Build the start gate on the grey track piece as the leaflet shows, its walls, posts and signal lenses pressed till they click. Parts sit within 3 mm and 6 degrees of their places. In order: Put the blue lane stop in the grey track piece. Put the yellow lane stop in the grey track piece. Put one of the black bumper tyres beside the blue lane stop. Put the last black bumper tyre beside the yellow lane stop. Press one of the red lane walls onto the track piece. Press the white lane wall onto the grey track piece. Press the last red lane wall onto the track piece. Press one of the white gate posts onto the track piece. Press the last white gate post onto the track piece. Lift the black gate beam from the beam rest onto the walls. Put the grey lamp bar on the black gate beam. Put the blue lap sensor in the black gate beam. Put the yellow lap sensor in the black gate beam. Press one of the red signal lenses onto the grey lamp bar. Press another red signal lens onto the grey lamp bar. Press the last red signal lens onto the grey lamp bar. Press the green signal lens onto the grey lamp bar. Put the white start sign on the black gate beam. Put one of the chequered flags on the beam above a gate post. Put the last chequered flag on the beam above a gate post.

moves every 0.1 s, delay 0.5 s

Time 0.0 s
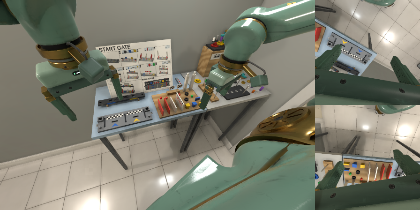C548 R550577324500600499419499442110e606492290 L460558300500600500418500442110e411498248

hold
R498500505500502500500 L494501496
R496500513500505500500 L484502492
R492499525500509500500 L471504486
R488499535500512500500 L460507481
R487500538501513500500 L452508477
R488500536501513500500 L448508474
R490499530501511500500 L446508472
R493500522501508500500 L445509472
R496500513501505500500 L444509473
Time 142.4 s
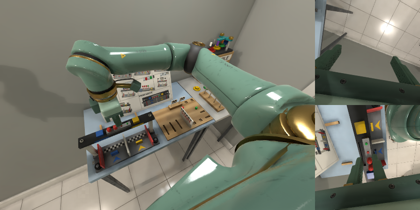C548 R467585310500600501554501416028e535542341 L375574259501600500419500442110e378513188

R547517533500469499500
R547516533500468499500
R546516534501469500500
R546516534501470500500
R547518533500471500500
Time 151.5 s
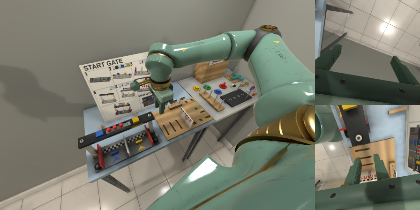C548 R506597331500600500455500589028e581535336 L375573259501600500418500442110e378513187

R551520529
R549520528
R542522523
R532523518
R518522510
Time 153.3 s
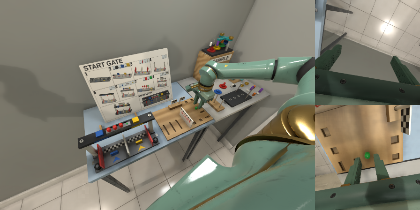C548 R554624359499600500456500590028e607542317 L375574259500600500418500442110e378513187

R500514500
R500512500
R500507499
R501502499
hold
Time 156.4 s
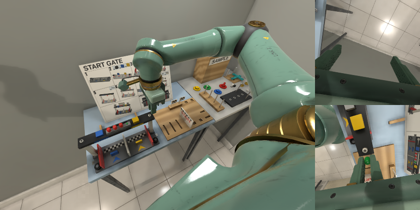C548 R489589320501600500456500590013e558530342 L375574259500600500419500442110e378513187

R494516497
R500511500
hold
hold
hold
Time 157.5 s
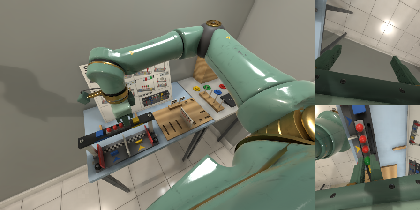C548 R470591310500600500455500590013e536531341 L375574259500600500419500442110e378513188

R500505500
R500505500
R501507500
R501510500
R500511500
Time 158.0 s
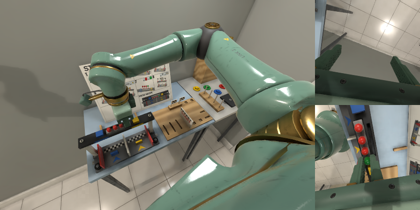C548 R470594310500600500455500590013e535533341 L375574259500600500419500442110e378513188

R501513500
R501514500
hold
R500500501500500500500
hold
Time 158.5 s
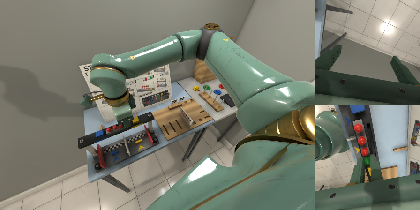C548 R470594310500600500456499590013e535533342 L375574260500600500419500442110e377513188

R500501500
R501501500500500500500
hold
R500501500
R500500500
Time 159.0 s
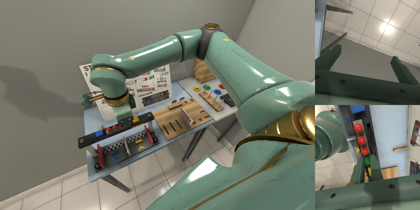C548 R470594310500600500456500590013e536533341 L375574259500600500418500442110e378513187

hold
hold
hold
R501500500500500500510
R501500500500500500508
hold
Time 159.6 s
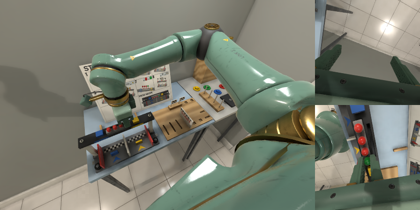C548 R470594310500600500456500590013e536533341 L375574259500600500419500442110e378513188

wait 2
R500492500
R502483500
R515482505500507500500
R533490513500517500500
R546499519500526500500 L501500500
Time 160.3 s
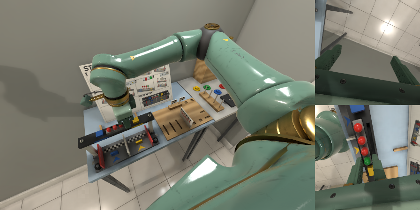C548 R470594310500600500456500590021e536533341 L375574259500600500419500442110e378513188

R551507521500532499500
R550511520500535499500
R548512519500535499497
R547512519500535499500
R546511519500535499500
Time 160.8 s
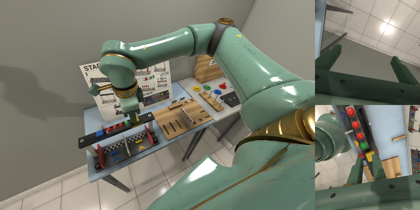C548 R482589315499600500476500597021e549531342 L375574259501600500418500442110e378513188

R546511518500535500500
R546511519500535500500
R547514520500535499500
R548518520500534499500
R543523518500528499500
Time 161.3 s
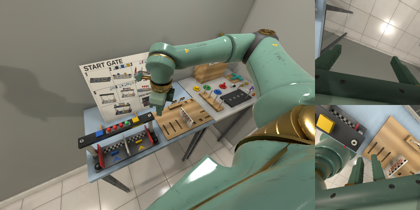C548 R506595325500600500538500592018e578537337 L375574259501600500418500442110e378513188

R534527513500521499500
R519526508501512500500
R508522504501505500500
R502514500
hold
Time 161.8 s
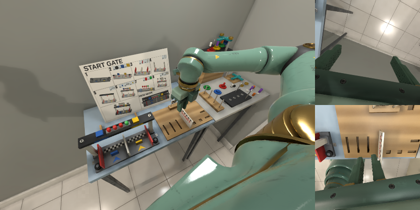C548 R530603335499600499584501554018e601541323 L375574259501600500418500442110e377513188

hold
R500505500
R500512500
R500517500
R500518500
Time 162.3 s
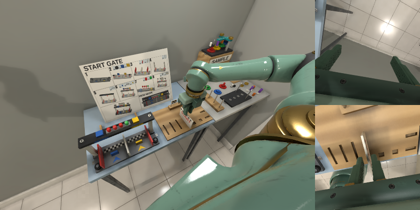C548 R535613337500600499590501544018e604542320 L375574259500600500419500442110e378513188

R500516500
R501512500
R501506499
hold
hold
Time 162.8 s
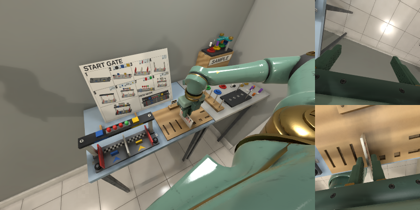C548 R535619337500600499590501545018e603544321 L375574259500600500418500442110e378513188

R500499500500500500482
hold
hold
hold
R500498500
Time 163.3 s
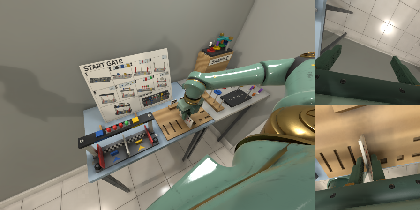C548 R535623337499600500590501545018e602544322 L375574259500600500419500442110e378513188

R500489500
R499477499
R497462498500497500500
R493451497500493500500
R484445494500485500500
R475446490500477499500e482487517
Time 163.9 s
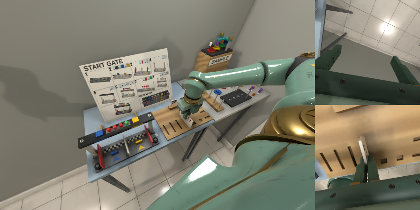C548 R535622337500600499590501545004e603544322 L375574259500600500419500442110e378513188

R462454486500471499500e467486527
R453463483499468499500
R446475480499466500500
R443482479500465500500
R443486477500464500500
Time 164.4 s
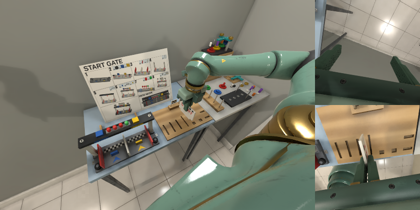C548 R530599336499600501582500558004e601539324 L375574259500600500419500442110e377513188

R442486478499464501500
R441487478499465501500
R441487478500466501500
R441489477500468501500
R442492478500471501500
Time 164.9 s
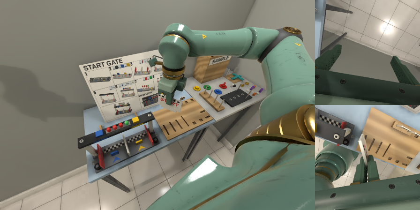C548 R505583326501600501535499594004e572531339 L375574259500600500418500442110e378512187

R451503481500477501500
R462514486500484501500
R478519492500491501500
R492519497
R499512500
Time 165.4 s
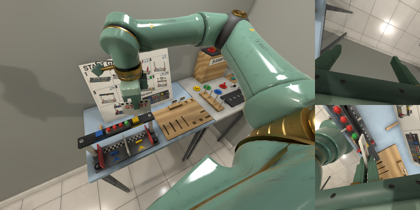C548 R475577315501600501474500597004e538524340 L375574259500600500419500442110e378512187

hold
R500500500
hold
hold
R500502500
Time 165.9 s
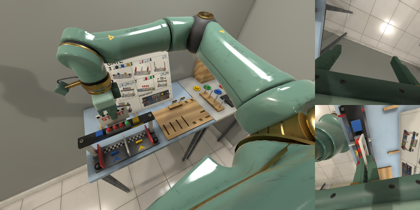C548 R461584310501600501455500589004e527528339 L375574259500600500418500442110e378513187

R500504499500501500500
R500505499
R501505500
R501505500
R501505500
R500505499
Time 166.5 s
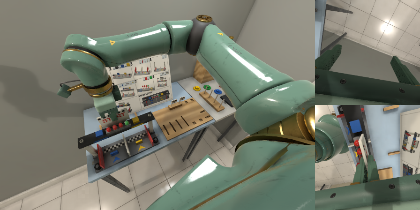C548 R461586310500600501456500590004e527528339 L375574259500600500419500442110e378513187

R500505499
hold
R501502500
R501502500500500500500
hold
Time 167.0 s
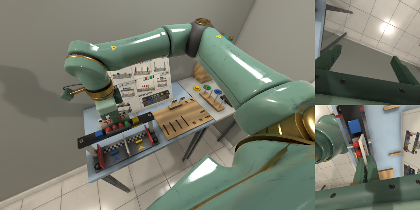C548 R461588310500600501456500590004e527530339 L375574259500600500419500442110e378513187

hold
R500501500
R500500500500500500510
R501500500500500500508
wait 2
R500498499
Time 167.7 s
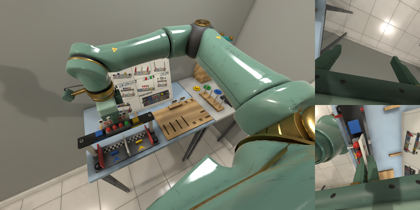C548 R461589310500600501456499590004e527531339 L375574259500600500419500442110e378513188

R500490499
R501479500
R505468504
R511465509
R524481520
R538503531500500500504
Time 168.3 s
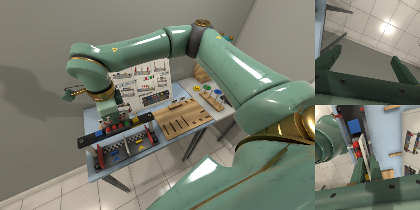C548 R461588310500600501456500590012e527530339 L375574259500600500418500442110e378513187

R545517536
R545521536499500500500
R543522535
R543522535500500500500
R544522536
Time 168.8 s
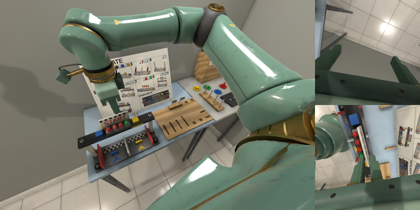C548 R468577316500600501456499590013e540524341 L375574259501600500419500442110e378513188

R545522537500500501500
R544522536
R544522535
R542522535
R540522533
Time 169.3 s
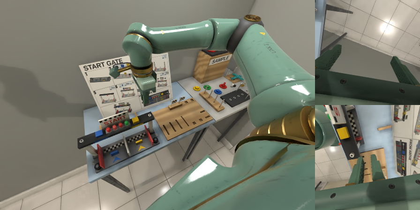C548 R491588335499600499456500590016e567531340 L375574259501600500419500442110e378513187

R534524528500499500500
R526524521
R514522511
R505518504
R501510500
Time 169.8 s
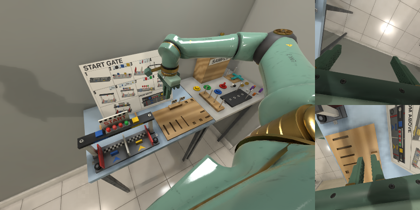C548 R513600354497600499456500590016e585536334 L375574259501600500419500442110e378513187

hold
hold
hold
R499509500
R498518500500501501500
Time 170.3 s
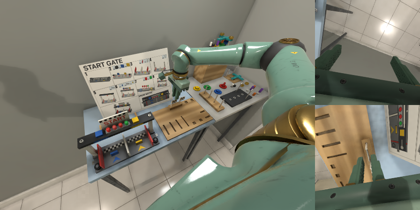C548 R522611362497600498455500589016e588540332 L375574259500600500419500442110e378513187

R499521500
R500517500
R500510500
hold
hold
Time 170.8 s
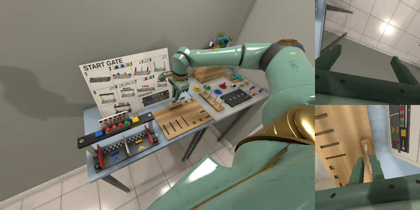C548 R522614361497600499455500589016e587541333 L375574259500600500419500442110e378513187

R501499499500500500484
hold
hold
R500500500
R500498500
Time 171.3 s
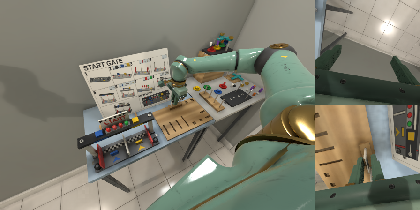C548 R522620362496600498456500590016e586543333 L375574259500600500418500442110e378513187

R500489500
R500478500
R498464498
R493454494
R481451485e494481503
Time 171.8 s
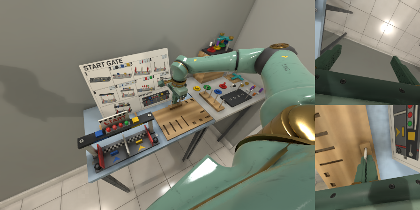C548 R522620361496600498456500590001e587543333 L375574259500600500419500442110e378513187

R471455477500500499500
R462462470
R457470466
R454474464
R454476464500500499500
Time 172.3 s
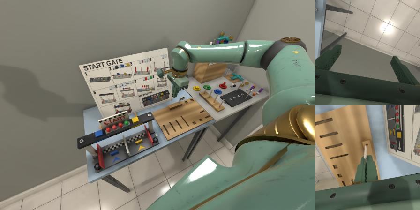C548 R518601359496600499456499590001e587537333 L375574259500600500418500442110e378513187

R454478464
R454478463
R454477463
R454477463500499500500
R454477464
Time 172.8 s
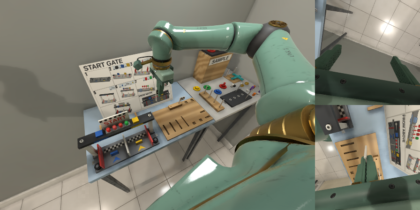C548 R497585342498600500456499590001e570529339 L375574259500600500419500442110e378513187

R454478464
R454477464
R454478464500500500500
R454481463
R454488464
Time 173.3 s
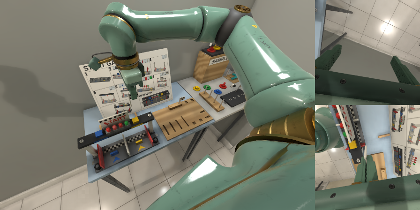C548 R473573323500600500455499590001e543522340 L375574259500600500419500442110e378513188

R458507467
R465527473
R477538484
R489540493
R497533498
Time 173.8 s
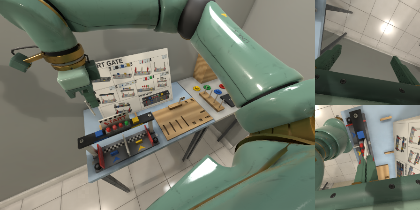C548 R448564304501600501456500590001e515515330 L375574259500600500419500442110e378513188

R500523500
R501512500500500500500
hold
hold
hold
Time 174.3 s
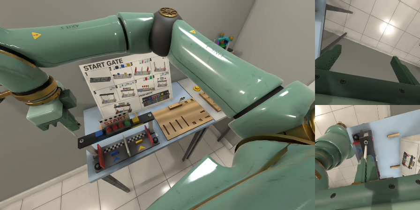C548 R438580295500600500456500590001e503525326 L375574259500600500418500442110e378513187

R500500500
R500503500
R500505500
R500505500
R500504499
R501504499
R501506500
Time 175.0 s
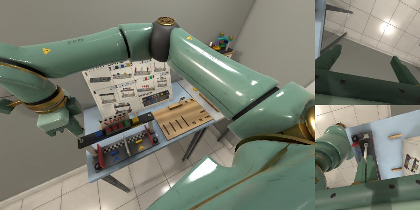C548 R438584295500600500456500590001e503527326 L375574259500600500419500442110e378513188

R500506500
R500505500
R501504500
R501505500
R500505500
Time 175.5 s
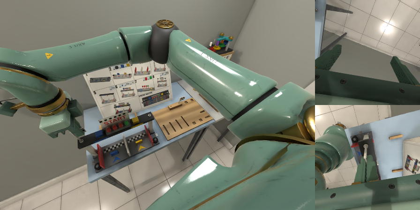C548 R437586295500600500456500590001e503529326 L375574259500600500419500442110e378513188

R500504500
hold
hold
hold
hold
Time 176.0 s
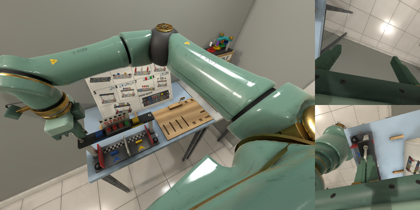C548 R438589295500600500456500590001e503530327 L375574259500600500418500442110e378513188

R501500500500500500510
R501500500500500500509
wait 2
R500497499
R500489499
R501478500
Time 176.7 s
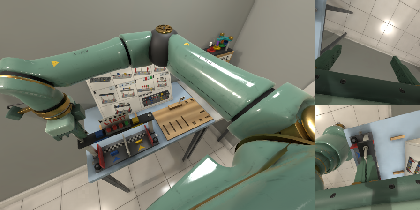C548 R438590295500600500455500590011e503531327 L375574259500600500419500442110e378513188

R505465503
R512458508e513477504
R526465519e526483513
R540480529500500500507
R548497535
